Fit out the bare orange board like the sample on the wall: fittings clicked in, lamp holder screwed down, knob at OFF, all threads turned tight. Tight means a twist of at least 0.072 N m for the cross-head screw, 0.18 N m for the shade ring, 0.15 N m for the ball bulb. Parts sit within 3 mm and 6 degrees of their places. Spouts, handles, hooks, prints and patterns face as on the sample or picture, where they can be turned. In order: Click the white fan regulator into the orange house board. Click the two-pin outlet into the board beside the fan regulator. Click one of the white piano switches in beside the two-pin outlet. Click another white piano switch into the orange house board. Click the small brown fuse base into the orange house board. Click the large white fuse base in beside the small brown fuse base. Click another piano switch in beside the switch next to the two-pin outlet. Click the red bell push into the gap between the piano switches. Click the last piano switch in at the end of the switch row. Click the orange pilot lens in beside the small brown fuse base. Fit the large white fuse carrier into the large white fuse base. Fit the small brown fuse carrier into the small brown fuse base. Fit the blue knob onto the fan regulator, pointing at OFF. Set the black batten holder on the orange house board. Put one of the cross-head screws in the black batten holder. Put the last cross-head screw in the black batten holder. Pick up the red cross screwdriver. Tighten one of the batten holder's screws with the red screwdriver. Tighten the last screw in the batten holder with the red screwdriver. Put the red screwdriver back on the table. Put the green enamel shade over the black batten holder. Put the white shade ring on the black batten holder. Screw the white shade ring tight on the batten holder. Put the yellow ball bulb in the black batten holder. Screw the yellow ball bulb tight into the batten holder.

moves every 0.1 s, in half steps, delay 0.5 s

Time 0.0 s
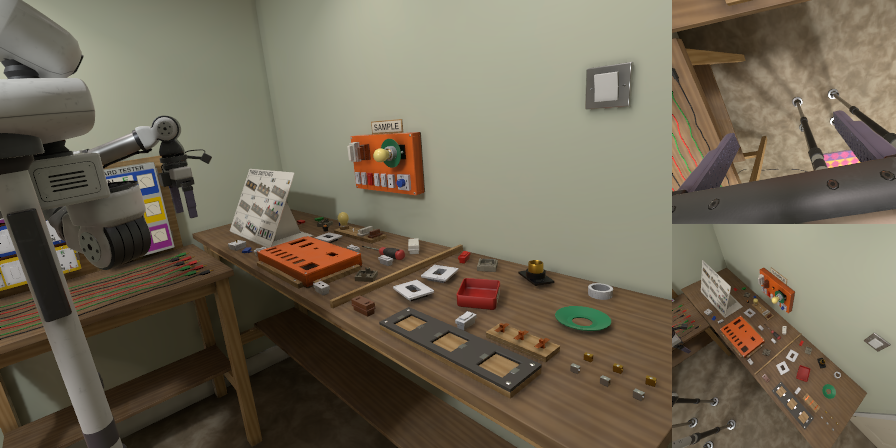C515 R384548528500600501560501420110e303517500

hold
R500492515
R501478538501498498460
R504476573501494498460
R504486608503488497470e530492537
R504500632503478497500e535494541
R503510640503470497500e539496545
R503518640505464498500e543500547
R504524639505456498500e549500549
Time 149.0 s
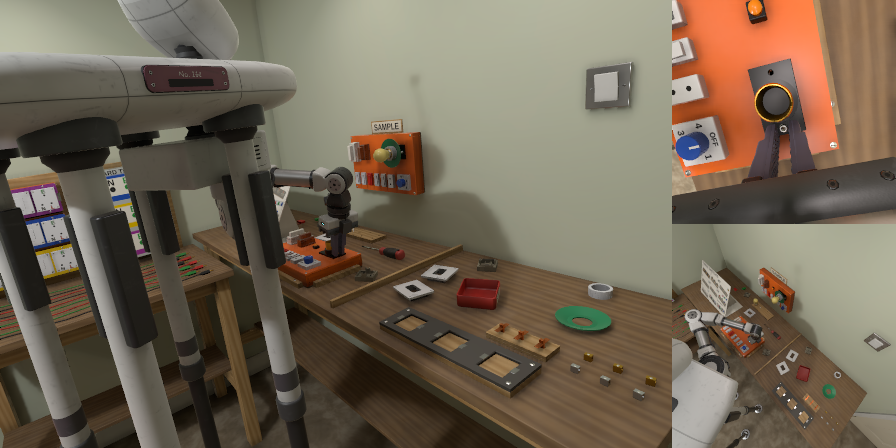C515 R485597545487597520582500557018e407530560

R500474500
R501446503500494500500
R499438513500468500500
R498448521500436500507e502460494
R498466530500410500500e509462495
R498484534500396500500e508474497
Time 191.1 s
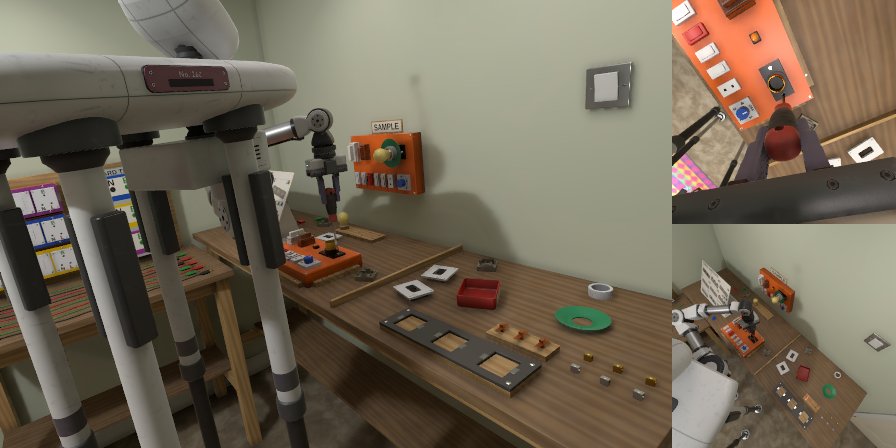C515 R484556545500600501596500526031e396517552

R500506500500620500500
R499506502500612500500
R499506502500572500500
R500506500500528500500
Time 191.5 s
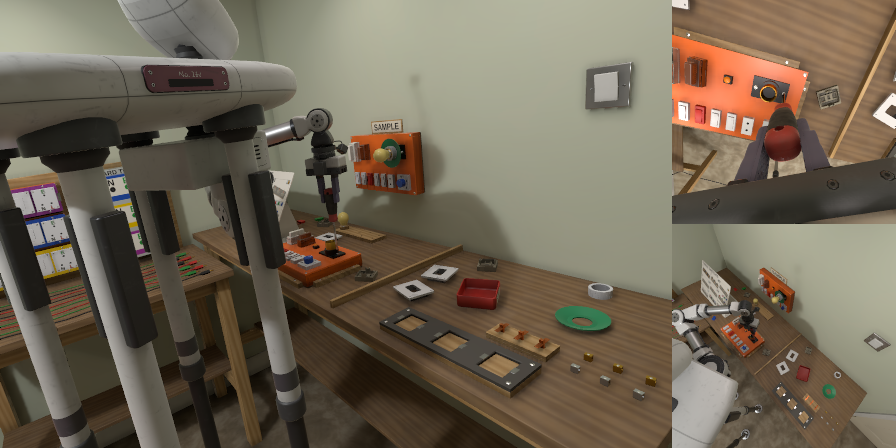C515 R484556545500600501583500445031e396517552

hold
hold
R500498500
R500492500500494500500
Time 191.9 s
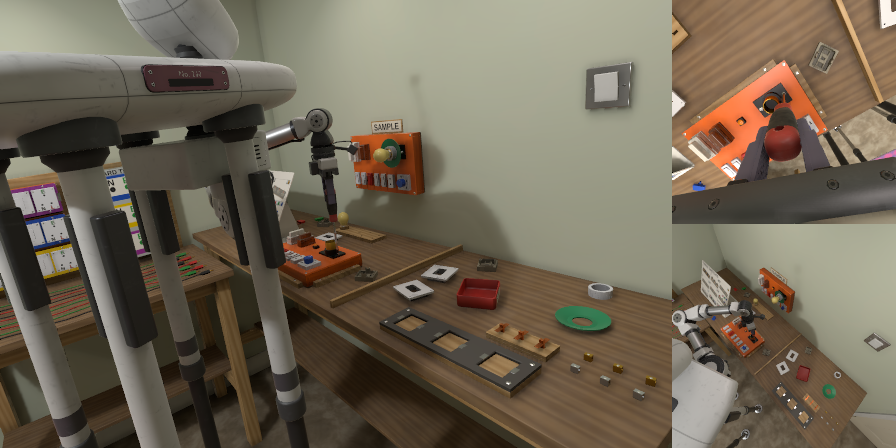C515 R484556545500600501515501401031e397522555

R500492500500458500500e492468488
R500496500500418500500e487450479
R502498501500398500500
R502498501498394499500
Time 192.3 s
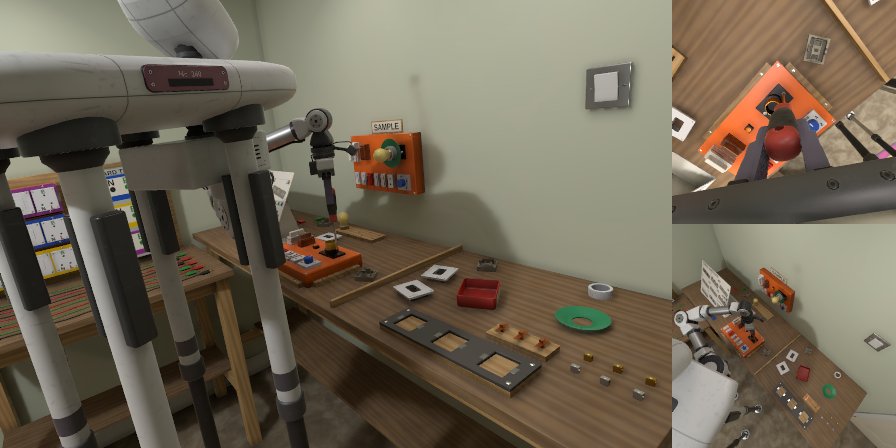C515 R484556545500600501503501400031e398524555

R502500501500392500500e489440469
R501500498500392500500e492458477
R501498498500392500500e497476488
R502500501500394500500e498498499
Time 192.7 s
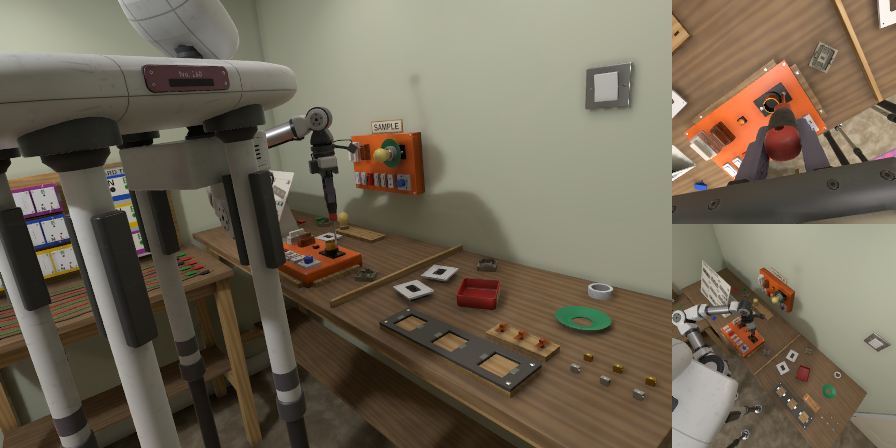C515 R484555545500600501542501409031e396516552

R501500503500394500500e501496498
R502500501500392500500e500500500
R500498500500392500500e500508504
R500500500500392500500e499504502
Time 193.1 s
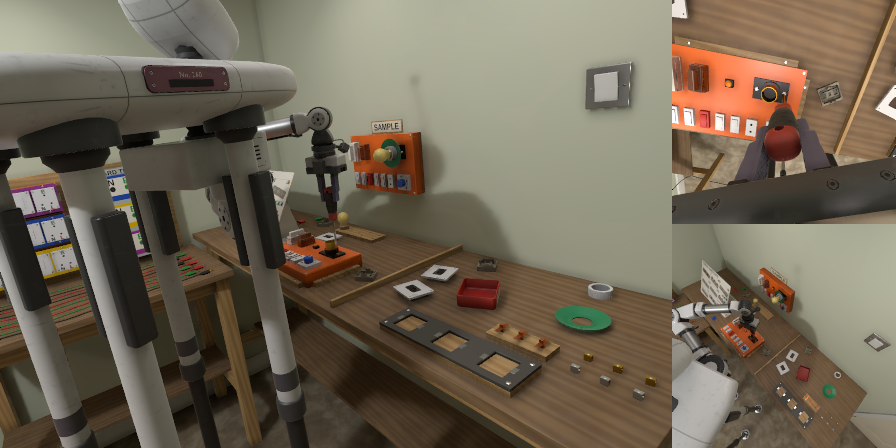C515 R484555545500600501594500465031e395507547

R501500503500392500500e500500500
R500500500500392500500e500500500
R500500500500394500500e499494497
R499500502500400500500e499504502
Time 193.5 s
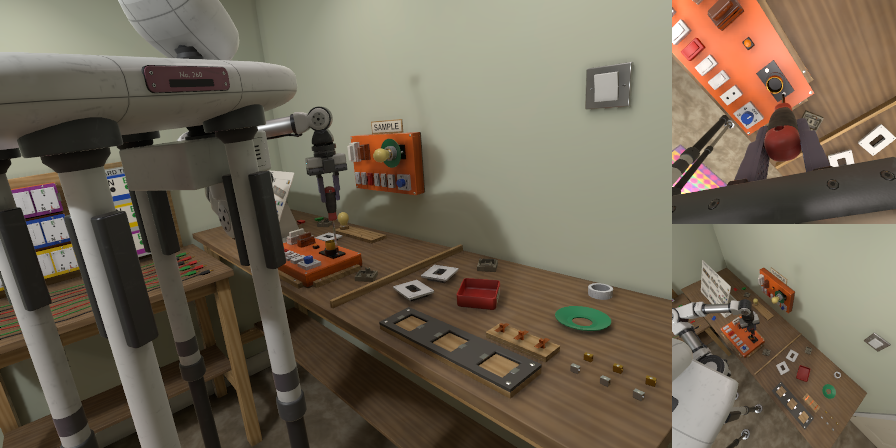C515 R484555545500600500595500532031e395507547

R499506502500436500500e501514507
R500512500500482500500
R501510498500536500500
R501506498500578500500e505526513
